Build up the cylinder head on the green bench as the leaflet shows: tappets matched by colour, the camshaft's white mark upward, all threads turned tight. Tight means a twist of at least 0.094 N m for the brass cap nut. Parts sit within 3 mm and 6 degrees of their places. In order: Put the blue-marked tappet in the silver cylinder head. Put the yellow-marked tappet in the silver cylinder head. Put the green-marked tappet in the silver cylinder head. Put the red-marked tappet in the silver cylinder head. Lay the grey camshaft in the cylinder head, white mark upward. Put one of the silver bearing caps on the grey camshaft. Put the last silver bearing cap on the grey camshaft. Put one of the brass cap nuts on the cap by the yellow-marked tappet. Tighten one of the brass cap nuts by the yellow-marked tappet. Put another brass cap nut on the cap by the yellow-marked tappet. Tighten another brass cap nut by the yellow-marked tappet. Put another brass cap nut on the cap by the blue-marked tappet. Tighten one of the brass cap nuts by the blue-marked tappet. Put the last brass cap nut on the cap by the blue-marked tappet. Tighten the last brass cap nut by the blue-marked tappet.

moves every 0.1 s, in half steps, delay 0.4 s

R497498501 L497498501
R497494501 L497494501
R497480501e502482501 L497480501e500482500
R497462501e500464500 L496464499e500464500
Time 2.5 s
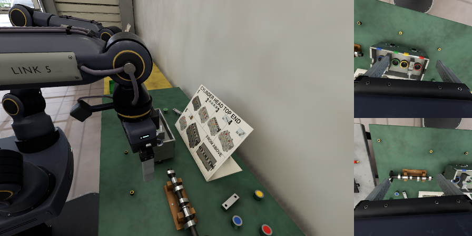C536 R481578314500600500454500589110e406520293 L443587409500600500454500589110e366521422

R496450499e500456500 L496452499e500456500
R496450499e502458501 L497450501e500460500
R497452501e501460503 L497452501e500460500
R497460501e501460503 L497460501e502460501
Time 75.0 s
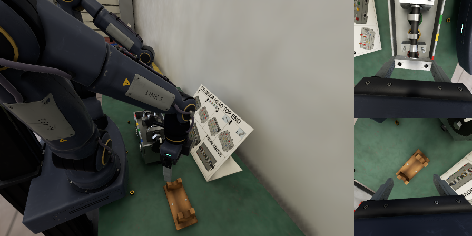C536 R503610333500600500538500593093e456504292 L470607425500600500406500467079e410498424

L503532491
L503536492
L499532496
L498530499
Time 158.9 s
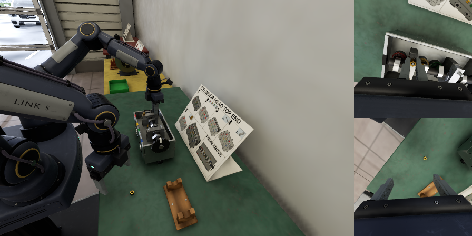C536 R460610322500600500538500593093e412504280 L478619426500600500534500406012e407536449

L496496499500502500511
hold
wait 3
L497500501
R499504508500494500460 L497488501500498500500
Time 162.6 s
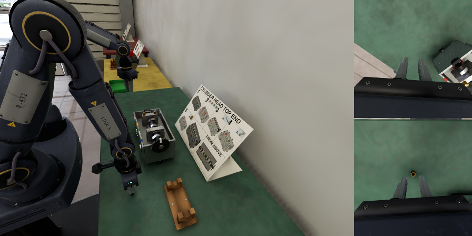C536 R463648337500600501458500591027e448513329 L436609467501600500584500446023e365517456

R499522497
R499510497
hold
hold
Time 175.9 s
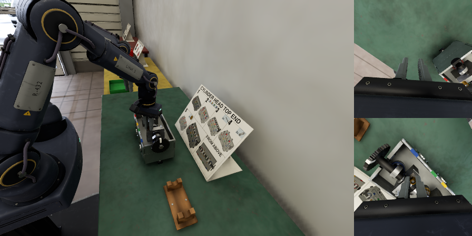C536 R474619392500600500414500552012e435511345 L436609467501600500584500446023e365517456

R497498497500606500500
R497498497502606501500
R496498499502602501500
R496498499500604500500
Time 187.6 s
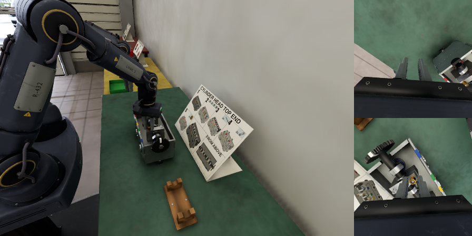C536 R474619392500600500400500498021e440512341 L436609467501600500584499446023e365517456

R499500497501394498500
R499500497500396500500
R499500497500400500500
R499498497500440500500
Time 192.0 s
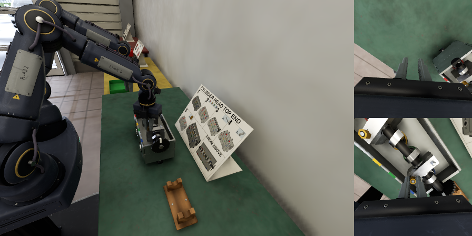C536 R474619392500600500589500455012e409521372 L436609467501600500584500446023e365517456

R498496499500498500509
hold
hold
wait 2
R501500496500476500500
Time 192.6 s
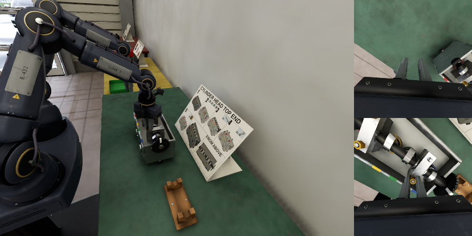C536 R474619392500600500588500452015e409521372 L436609467501600500584500446023e365517456

R501500496500434500500
R499500497500404500500
R499500497500394500500
R499498497500392500500
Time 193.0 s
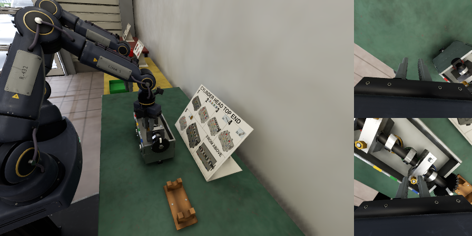C536 R474619392500600500591499459021e409521371 L435609467501600500584499446023e365517456

R499498497500394500500e529484470
R499498496500396500500
R499498496500394500500
R499498497500394500500
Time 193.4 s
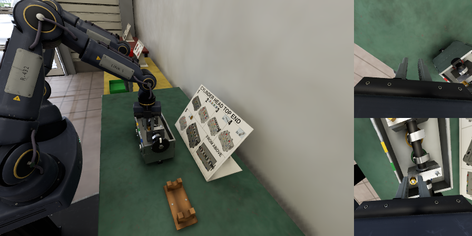C536 R474619392501600500594500534021e416515364 L436609467501600500584499446023e365517456

R499500497500396500500
R499498497500396500500
R499498497500396500500
R499498497498396499500
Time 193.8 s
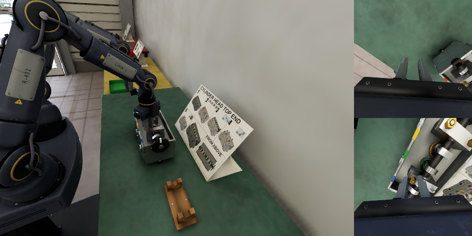C536 R474619392501600500541500591021e423512356 L436609467501600500584499446023e365517456

R499498497498398499500e526500479
R499500497500396500500
R499500497500394500500
R499498497500394500500
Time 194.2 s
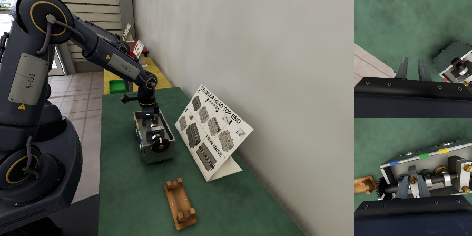C536 R474619392501600500462500593021e430511349 L436609467501600500584499446023e365517456

R499498497500396500500
R501498498500398500500
R499500497500396500500
R499500497500396500500e524508485
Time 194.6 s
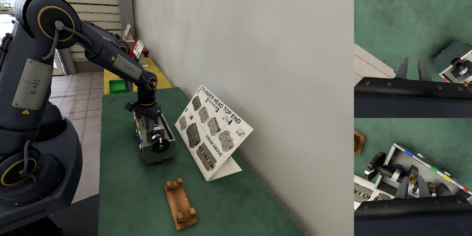C536 R474619392501600500407501536021e436511343 L436609467501600500584499446023e365517456

R499498497498394499500
R499498497498392499500
R499500497500396500500
R499500497500396500500
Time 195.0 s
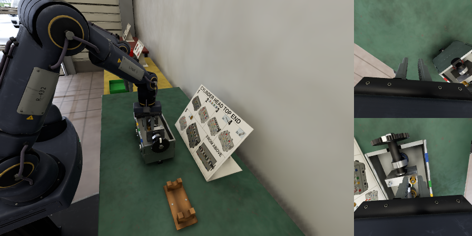C536 R474619392500600500408500460021e442512338 L436609467501600500584499446023e365517456

R499498497500396500500
R498498499500418500500
R498498499500462500500
hold
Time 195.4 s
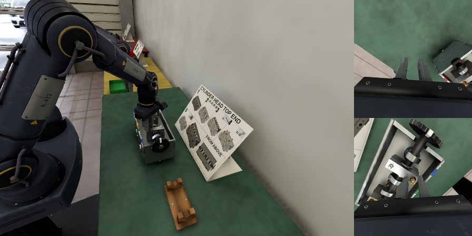C536 R474619392501600500467500406021e448515334 L436609467501600500584499446023e365517456

hold
R499500497502502501479
hold
R499498497500500500500
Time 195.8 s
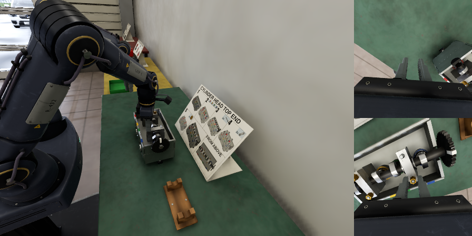C536 R474619392501600500504500400021e450516332 L436609467501600500584500446023e365517456

hold
R499498497
hold
R499498497500524500500
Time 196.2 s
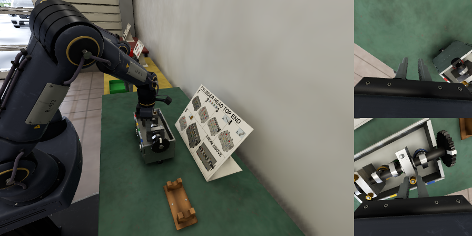C536 R474619392500600500503500400012e450516332 L436609467501600500584500446023e365517456

R499498497500566500500
R499498497500596500500
R499498497500606500500
R499498497500606500500e470490526
R499498497500606500500
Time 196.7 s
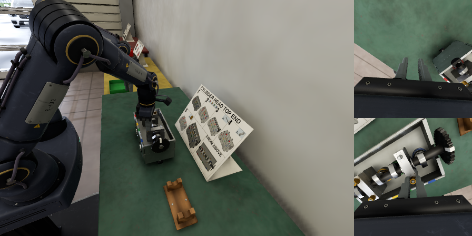C536 R474619392500600500480500402012e449515333 L436609467501600500584500446023e365517456

R499498497500604500500
R499498497500604500500
R499498497500606500500
R499498497500604500500
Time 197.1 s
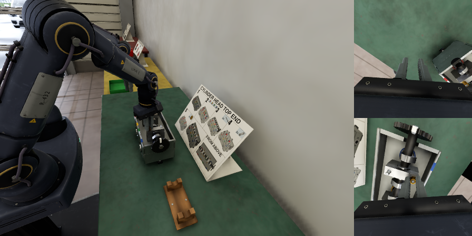C536 R474619392500600500415500447012e443513338 L436609467501600500584500446023e365517456

R499498497500604500500
R497498497500604500500
R497498497500606500500e466498533
R497496497500606500500
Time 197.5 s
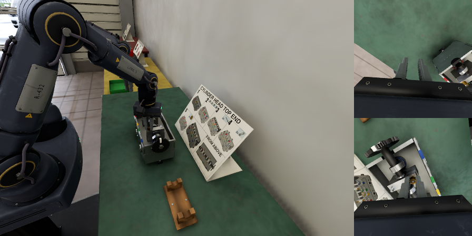C536 R474619392500600500403500525012e437512343 L436609467501600500584500446023e365517456

R497496497500606500500
R497496497500604500500
R497496497500604500500
R497496497500604500500
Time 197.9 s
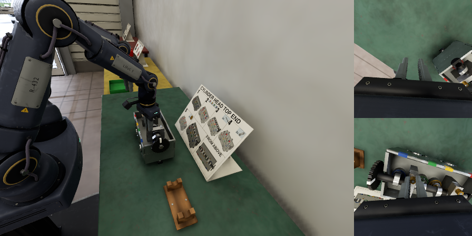C536 R474619392500600500450500587012e430511349 L436609467501600500584500446023e365517456

R496496499500606500500
R496496499500604500500
R496496499500604500500
R498496499500604500500e467518537
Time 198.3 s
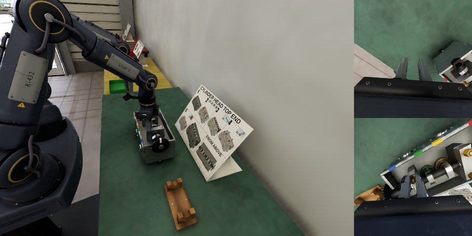C536 R474619392500600500528500596012e424512355 L436609467501600500584500446023e365517455

R498496499502604501500
R498496499501604498500
R498496499501608498500
R498496499500608500500
